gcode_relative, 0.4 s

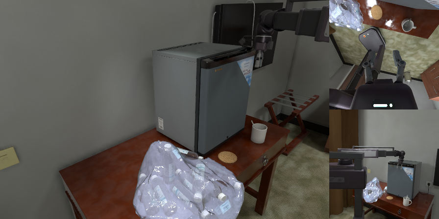R 287 -613 1243, 6 13 -99, -40 -90 -14, 40. Camera 501 423 1488, 20 -88 -43, -98 -21 -4

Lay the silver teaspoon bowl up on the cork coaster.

G91 G1 X-38.9 Y-84.9 Z-0.2 A-7.4 B-2.6 C-2.9 S39.8
